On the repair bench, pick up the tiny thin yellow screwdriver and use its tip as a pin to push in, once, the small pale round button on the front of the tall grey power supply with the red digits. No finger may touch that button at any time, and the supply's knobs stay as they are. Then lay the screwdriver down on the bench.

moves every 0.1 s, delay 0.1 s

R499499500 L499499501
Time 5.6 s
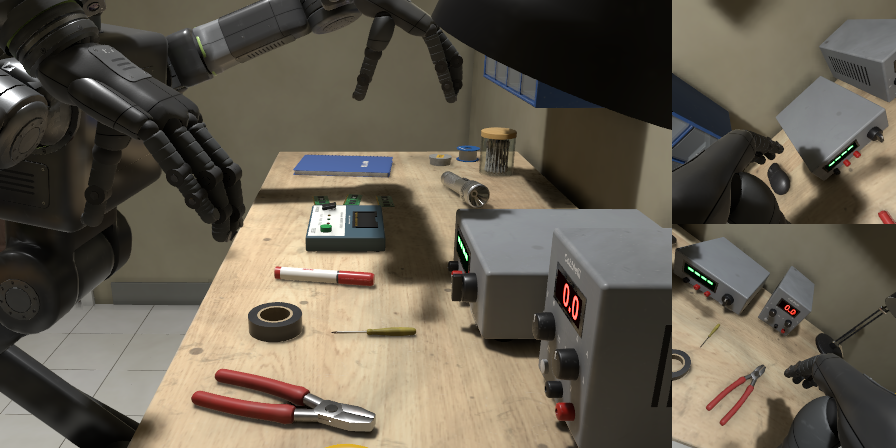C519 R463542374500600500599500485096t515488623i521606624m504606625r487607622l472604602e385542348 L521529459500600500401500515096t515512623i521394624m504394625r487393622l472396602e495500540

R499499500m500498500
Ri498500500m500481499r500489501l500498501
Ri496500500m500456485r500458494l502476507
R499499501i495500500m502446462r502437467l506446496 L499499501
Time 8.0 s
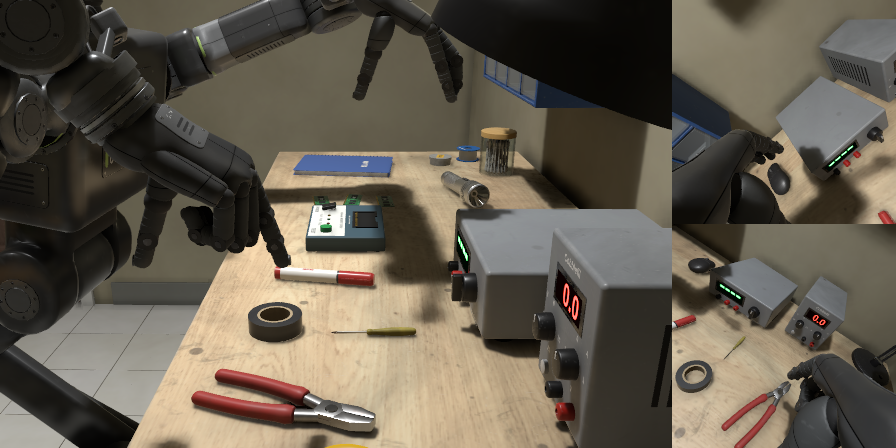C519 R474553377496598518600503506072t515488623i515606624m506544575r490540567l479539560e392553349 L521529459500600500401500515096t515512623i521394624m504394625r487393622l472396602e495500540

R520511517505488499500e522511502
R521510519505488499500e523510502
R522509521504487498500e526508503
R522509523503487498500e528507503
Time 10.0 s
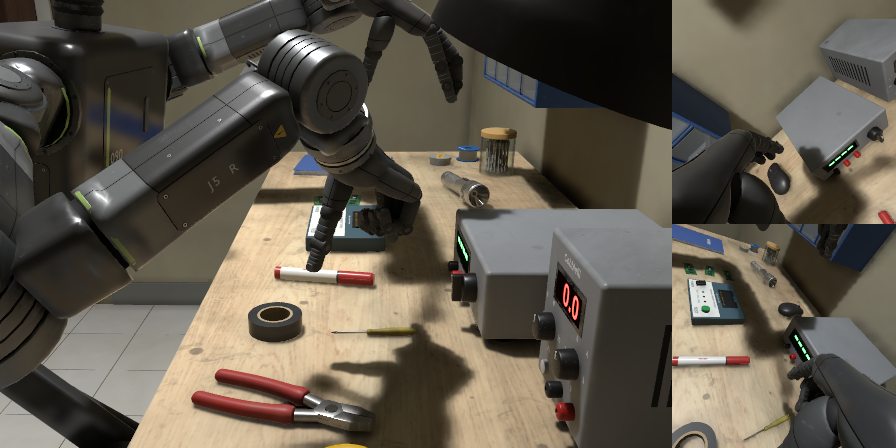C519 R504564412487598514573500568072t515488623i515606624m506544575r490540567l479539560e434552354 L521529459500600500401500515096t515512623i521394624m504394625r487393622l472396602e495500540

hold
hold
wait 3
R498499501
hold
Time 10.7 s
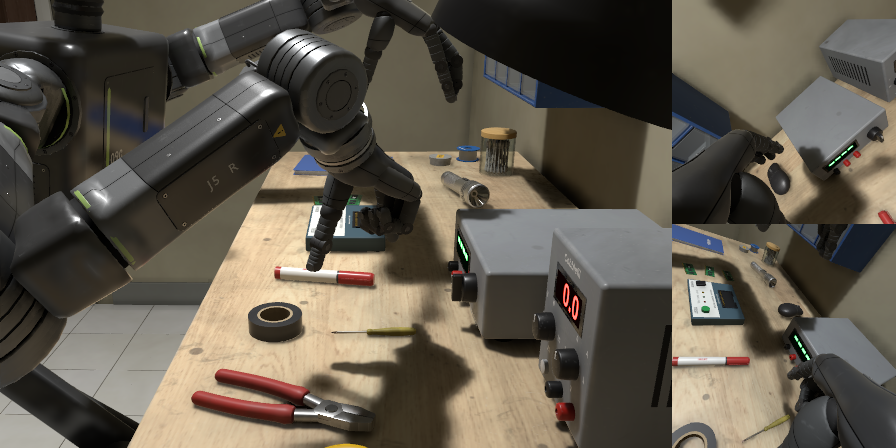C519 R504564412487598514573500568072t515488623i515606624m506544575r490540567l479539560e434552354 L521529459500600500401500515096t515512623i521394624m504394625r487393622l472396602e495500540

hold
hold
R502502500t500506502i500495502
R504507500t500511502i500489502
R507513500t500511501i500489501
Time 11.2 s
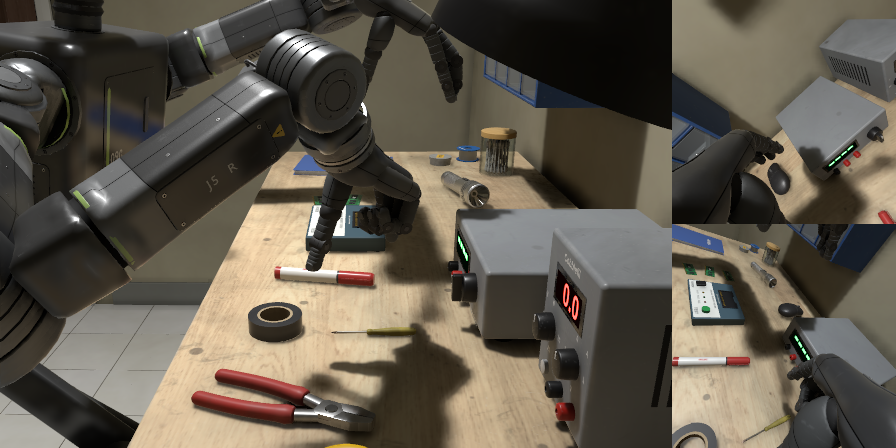C519 R504564412487598514573500568070t515489623i515604624m506544575r490540567l479539560e434552354 L521529459500600500401500515096t515512623i521394624m504394625r487393622l472396602e495500540

R510516500t500510499i500488496
R511518500t500508495i500490491
R511519500t500510490i500488484
R511519500t501512483i501489486
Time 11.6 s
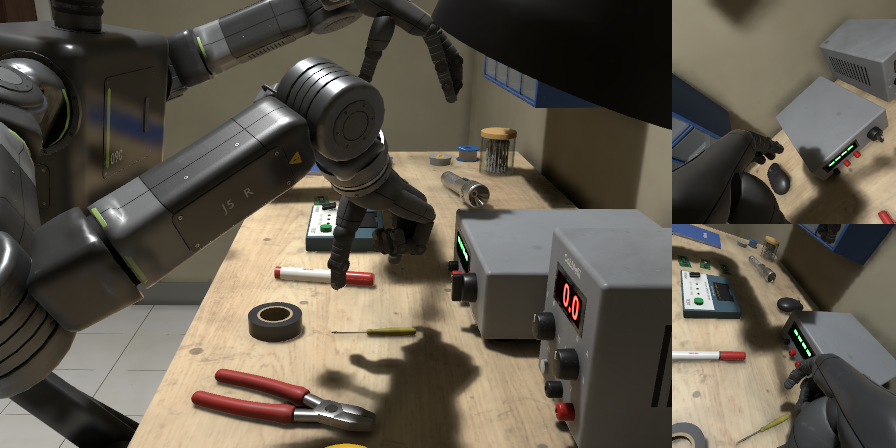C519 R508571412487598514573500568046t515504623i515586621m506544575r490540567l479539560e435555356 L521529459500600500401500515096t515512623i521394624m504394625r487393622l472396602e495500540

R511519499t500510487i501490492
R510519500t500511492i501491498
R510518500t499504499i500498499r500500499
R508517500t501507498i502491497m500500498r500500498l500501498
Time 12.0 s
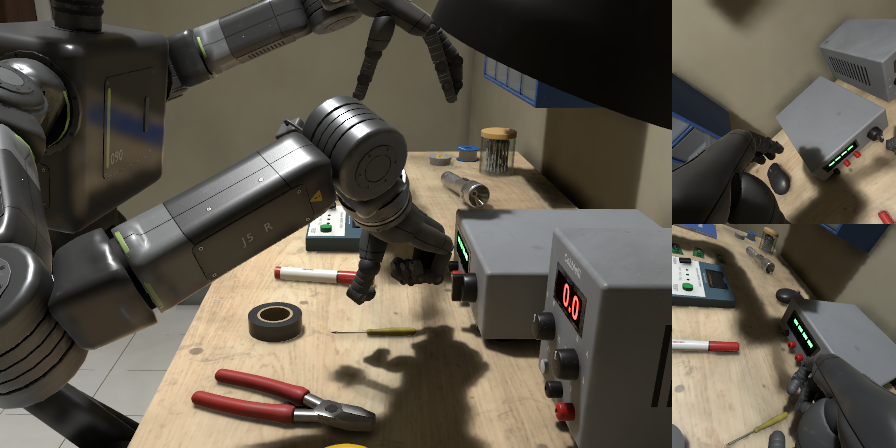C519 R513579411487598514573500568025t516518607i517572608m506544575r490540567l479539560e437558358 L521529459500600500401500515096t515512623i521394624m504394625r487393622l472396602e495500540

R506515500t501502499i500498500m500500499r500500499l500501500
R503511500t501502499m500500501
R502506500t500502500m500500501r500500501l500500501
Rt500504499i501495498m500500499r500500499l500500499
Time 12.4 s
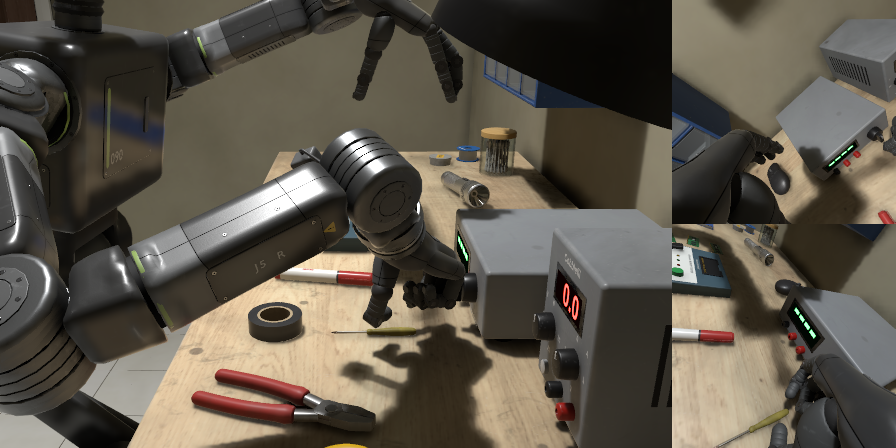C519 R516585411487598514573500568018t517523606i517568607m506544574r490540565l479540559e437561359 L521529459500600500401500515096t515512623i521394624m504394625r487393622l472396602e495500540

Rt500501500i500501500m500499500r500500501l500499500
Ri500501501m500500501
Rm500500501r500500501
hold
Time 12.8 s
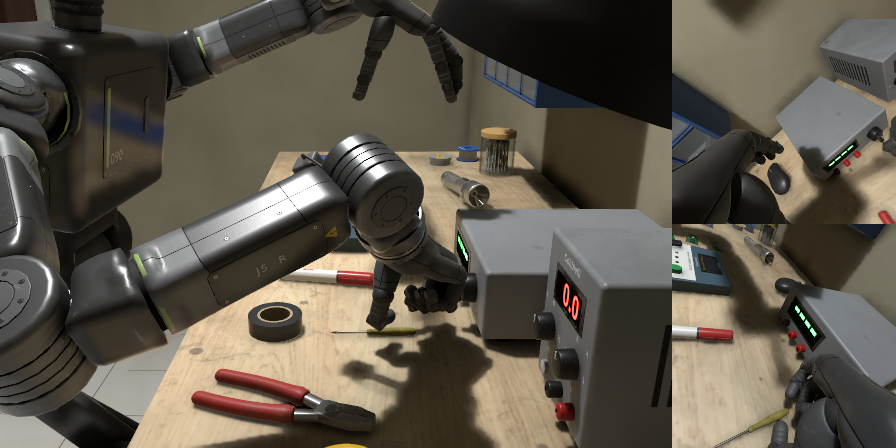C519 R517586411487598514573500568015t517525606i517568607m506543574r490540566l478539559e438561359 L521529459500600500401500515096t515512623i521394624m504394625r487393622l472396602e495500540

R499501500
R500503501
R500505501
R500505501
R500505500
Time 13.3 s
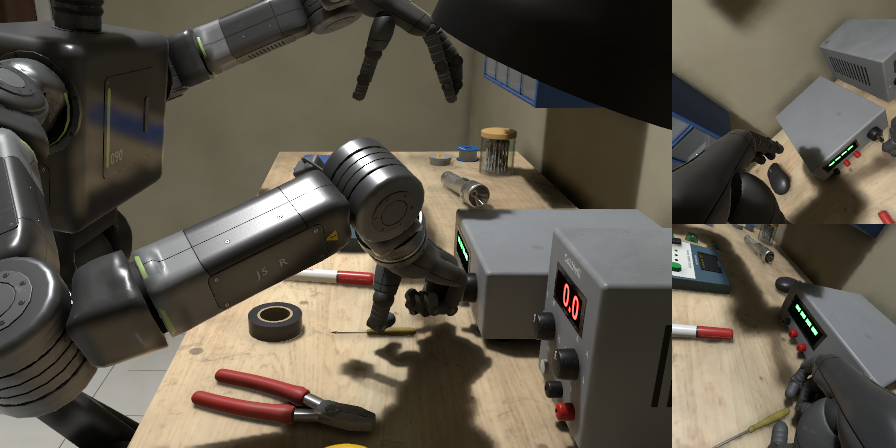C519 R517587412487598514573500568016t517525606i517569608m506543574r490540566l478539560e438562360 L521529459500600500401500515096t515512623i521394624m504394625r487393622l472396602e495500540

R500505500
R499505500
R499505500
R499504500
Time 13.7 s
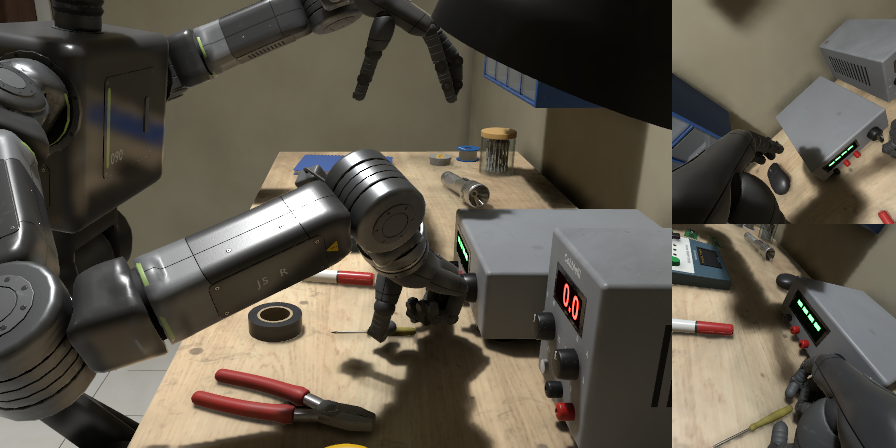C519 R517590412487598514573500568016t517525606i517569608m506543574r490540566l478539560e437563360 L521529459500600500401500515096t515512623i521394624m504394625r487393622l472396602e495500540

R499503500
R499503501
R499503501
R499503500
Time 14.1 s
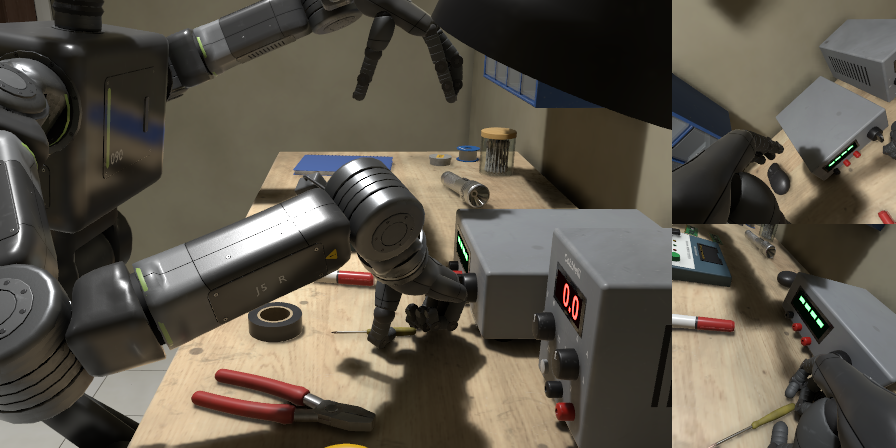C519 R517592411487598514573500568016t517525606i517569608m506543574r490540566l478539560e437563360 L521529459500600500401500515096t515512623i521394624m504394625r487393622l472396602e495500540

R499499500
hold
hold
hold
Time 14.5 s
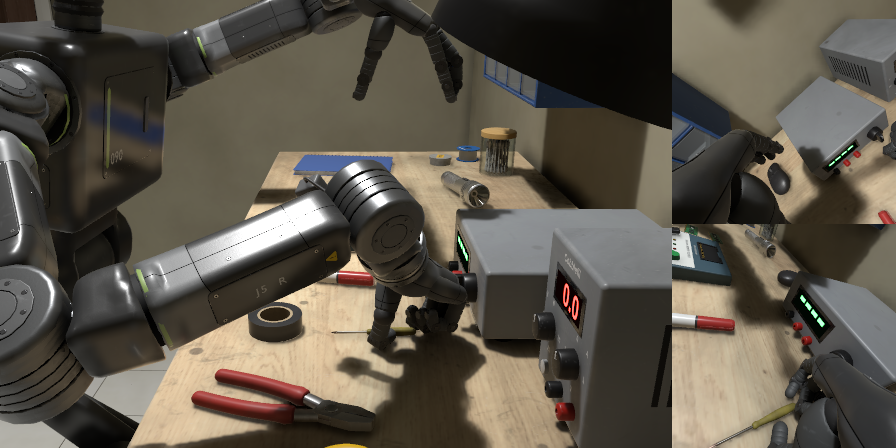C519 R517592412487598514573500568016t517525606i517569608m506543574r490540566l478539560e437564360 L521529459500600500401500515096t515512623i521394624m504394625r487393622l472396602e495500540

hold
Ri499501499
Ri499500499
Rt501505500i501495500
R499500500i501496500
Ri500495500
Ri500495500
Rt500501500
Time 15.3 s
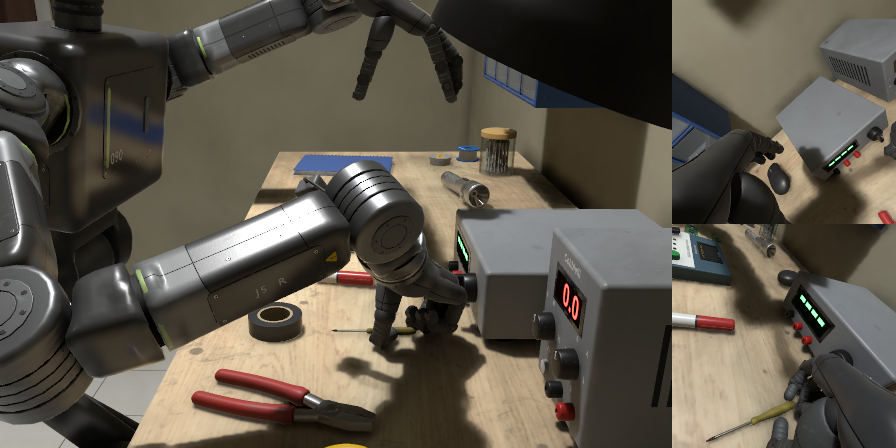C519 R517592411487598514573500568010t518529606i518565607m506543574r490540566l478539560e437564360 L521529459500600500401500515096t515512623i521394624m504394625r487393622l472396602e495500540

Rt500502500i501495500
Rt500503500i501495500
Rt500504500i501495500
Rt500504500i500495500
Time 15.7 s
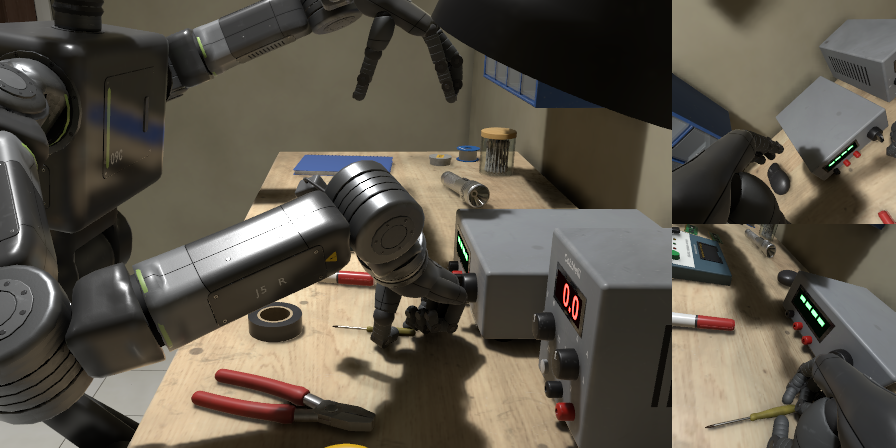C519 R517592411487598514573500568005t518531606i519559608m506543574r490540566l478539560e437564360 L521529459500600500401500515096t515512623i521394624m504394625r487393622l472396602e495500540

Rt500504500i500495500
Rt500499500i500499500
R499500500499500501500t500503498i501496497m500500498r500501498l500501499
Rt501507496i502493495m500500497r500500497l501500497
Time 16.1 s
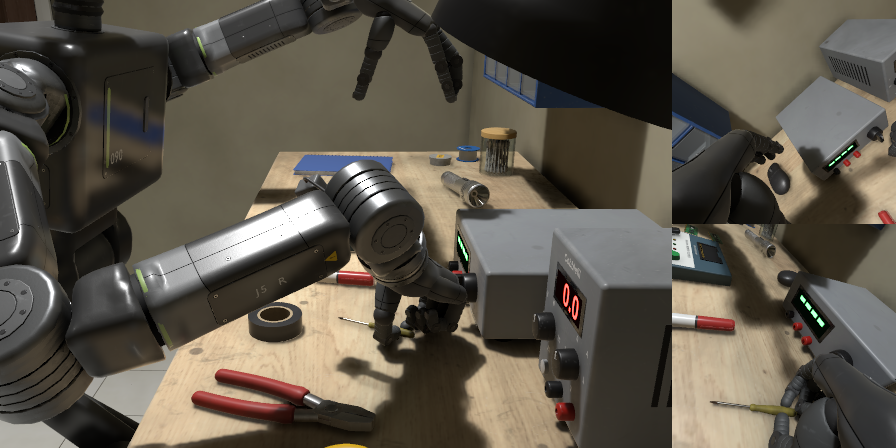C519 R517592412487598514573500568001t518534607i519555608m506543574r490540566l478539560e437564360 L521529459500600500401500515096t515512623i521394624m504394625r487393622l472396602e495500540

R499500500500500500500t501505497i501496497m500500497r500500497l501500497
Rt500506498i500495498m500500497r500500497l501500497
Rt500506498i500494498m500500497r500500497
R499499500t500507497m500500497r500500497l500500498
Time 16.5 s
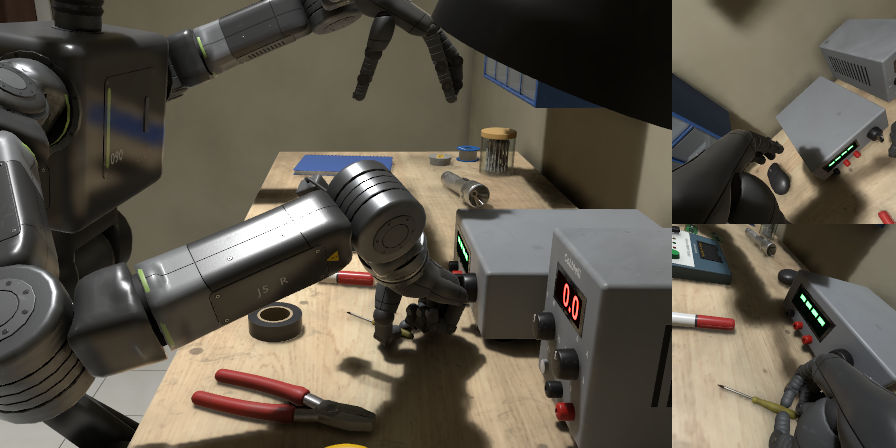C519 R517592411487598514573500568000t518535605i519554607m506543571r490540563l479539556e437563360 L521529459500600500401500515096t515512623i521394624m504394625r487393622l472396602e495500540

R496496500t501508496i502492496m500500497r500500497l500501498
R493493500500503499500t501509496i502491496m500500497l500501498
R490488500500513499500
R489484499500524500500t501510495i500490494m500500497r500501498l500501498
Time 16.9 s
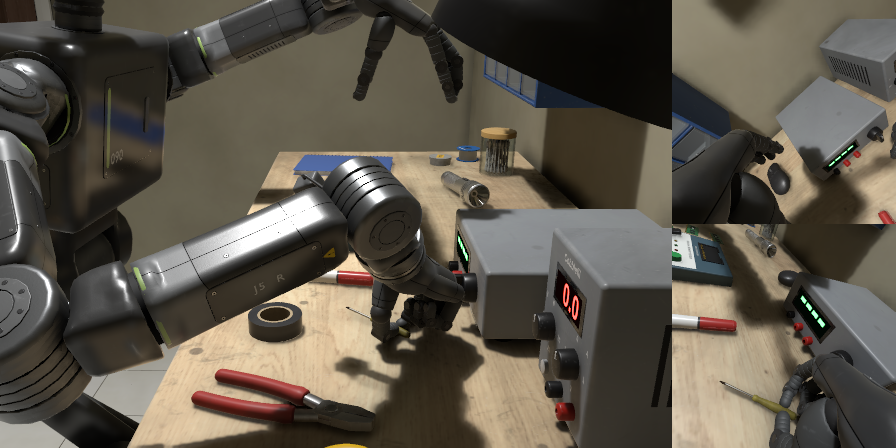C519 R516591411487598514574500567000t518535606i521554608m506543567r490540559l479540554e436563359 L521529459500600500401500515096t515512623i521394624m504394625r487393622l472396602e495500540

R488483496500530500500t500507497i498493496
R489484494500531500500t501508496m500501498
R492486490500532500500t501510495i502492494r499501499l500501499
R496488487501532500500i502491494m500501499
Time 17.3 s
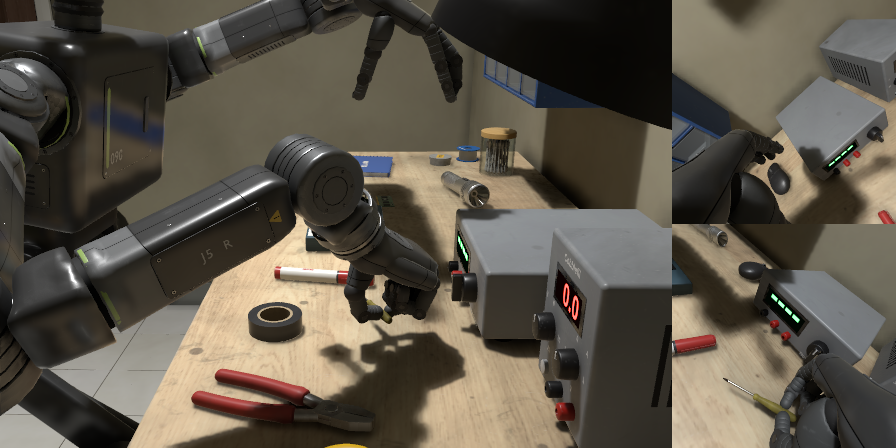C519 R512585410493598517593500535000t518535606i519553608m506544564r490541558l478541552e428559354 L521529459500600500401500515096t515512623i521394624m504394625r487393622l472396602e495500540

R499492484501532500500r500501499
R501495483500532500500t501510495r500501499
R503497483500531500500
R504499483500532500500
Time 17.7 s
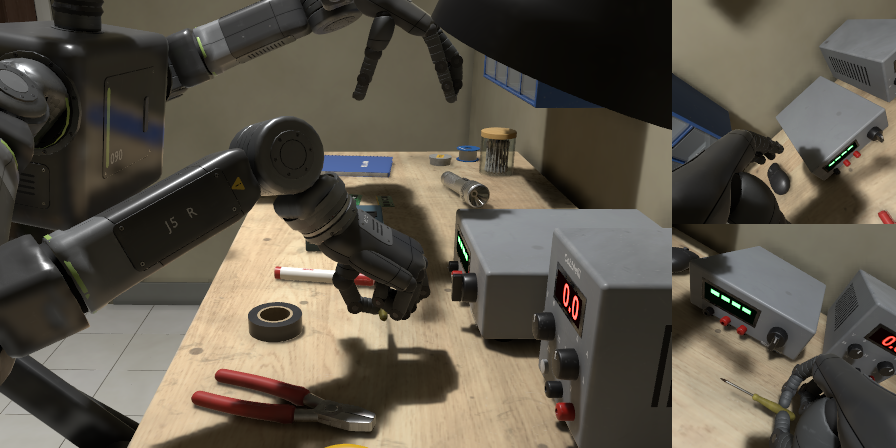C519 R512582404502598519600500491000t518536606i521553608m506545563r490542556l478542551e424558353 L521529459500600500401500515096t515512623i521394624m504394625r487393622l472396602e495500540

R504500483500532500500
R504500484500531500500t501509495r500501499
R503501484500531501500t501510495i500490493
R503501483499532501500t501508496i500492494
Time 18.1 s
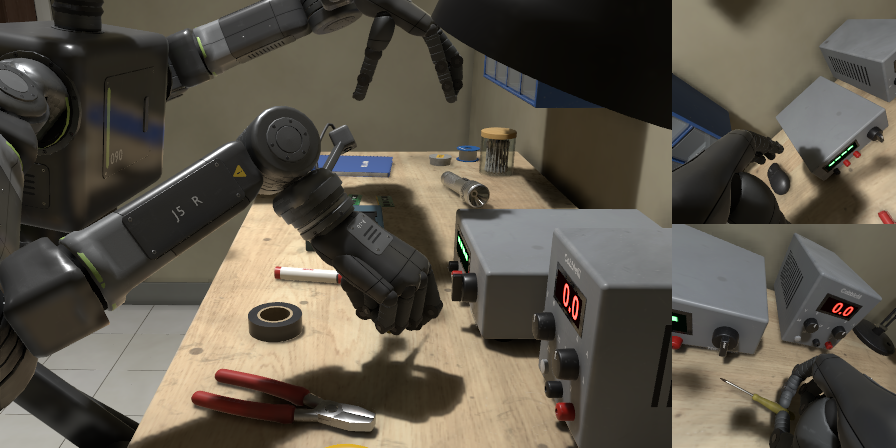C519 R514582397510598517586500449000t518536606i521553608m506545563r490542556l478542551e428560355 L521529459500600500401500515096t515512623i521394624m504394625r487393622l472396602e495500540

R504502483499532500500t501509495i500491493
R505503484499531500500t501510495i500490493
R505504485500531500500e523506515
R507503486500532500500e525503515
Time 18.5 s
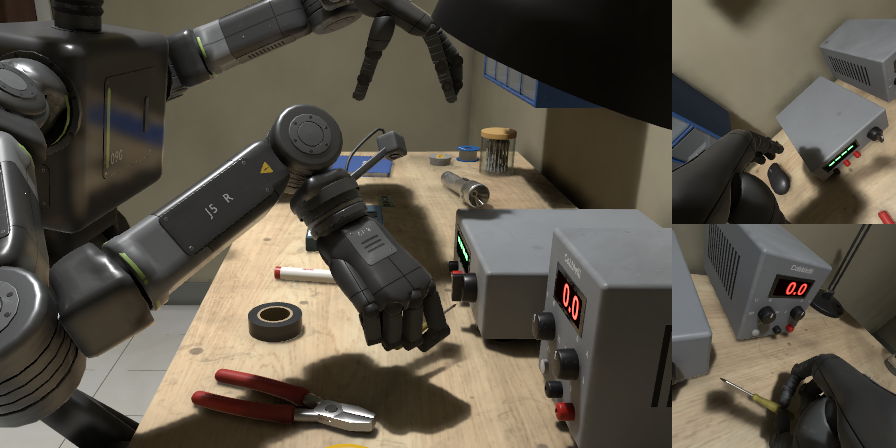C519 R516583389516598511555500417000t518536606i521553608m506545563r490543556l478542551e436564360 L521529459500600500401500515096t515512623i521394624m504394625r487393622l472396602e495500540

R510503488500532500500t501509496i499492495e528484509
R512503491500530500500t501507496e529463502
R512501493499525500500t501506497i500493496e526458500
R510501495500518500500t502508496e520469503
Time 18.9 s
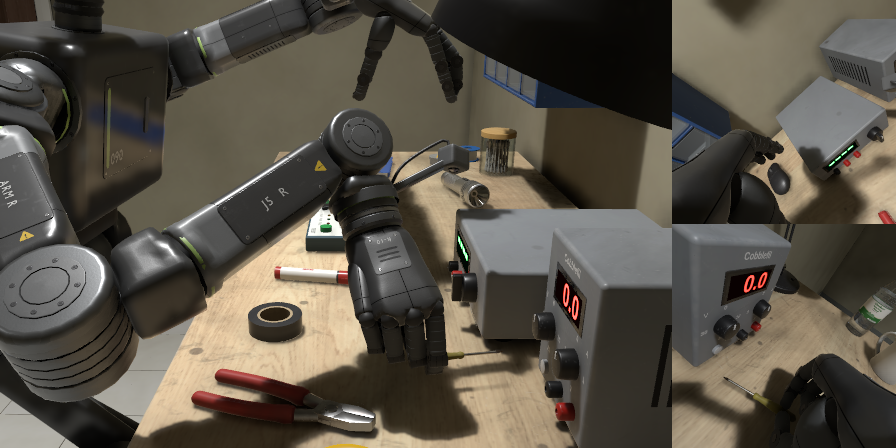C519 R521585384519598503514500401000t518535606i519553608m506545563r490543556l478542551e446558363 L521529459500600500401500515096t515512623i521394624m504394625r487393622l472396602e495500540

R507501499500509500500t501507497i501494496e513482504
R504500499t501505498i501496497e507490503
R501499500500500500500e503496501
hold
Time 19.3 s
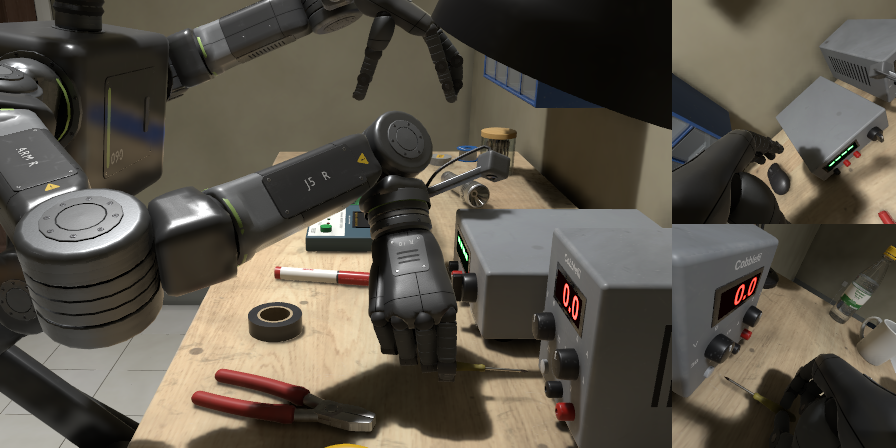C519 R524585383519598499497500400000t518535606i519553608m506545563r490543556l478542551e452548364 L521529459500600500401500515096t515512623i521394624m504394625r487393622l472396602e495500540

hold
hold
hold
R500500501500499499500
R502500501500498498500
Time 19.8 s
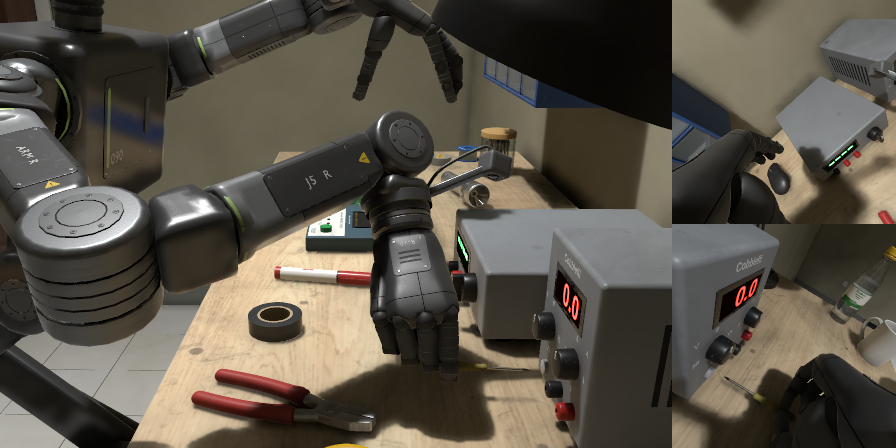C519 R524585383519598499498500400000t519535606i519554608m506545563r490543556l478542551e452548364 L521529459500600500401500515096t515512623i521394624m504394625r487393622l472396602e495500540

R503500501500497497500
R503500500500497497500
R503500500
R503500500
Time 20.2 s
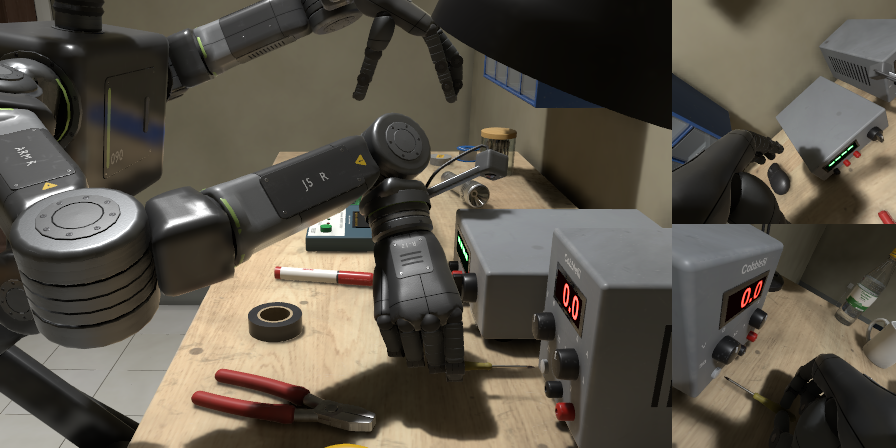C519 R526586383522598500501500400000t519535606i519554608m506545563r490543556l478542551e451548363 L521529459500600500401500515096t515512623i521394624m504394625r487393622l472396602e495500540

R503499501
R502499500
R502499500
R502499500
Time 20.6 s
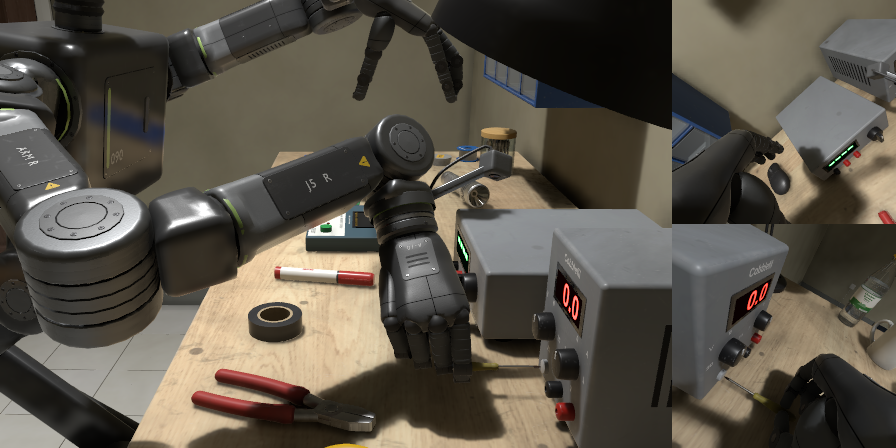C519 R527586383522597500501500400000t519535606i519554608m506545563r490543556l478542551e452548364 L521529459500600500401500515096t515512623i521394624m504394625r487393622l472396602e495500540

R502499501
R503499501
R503499500i501495497
R499499500t500507496i501493496
